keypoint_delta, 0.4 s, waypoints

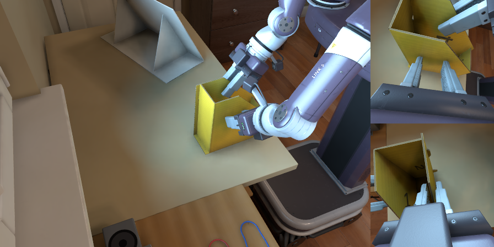R 109 573 667, -59 78 -23, -41 -4 91, 18. L 136 590 571, -32 67 67, 90 -1 44, 40. Base. Camera 729, 0 73 68, 100 0 0

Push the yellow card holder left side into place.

R507490503507501484492499516 L511478479499500501499500501 B500500500
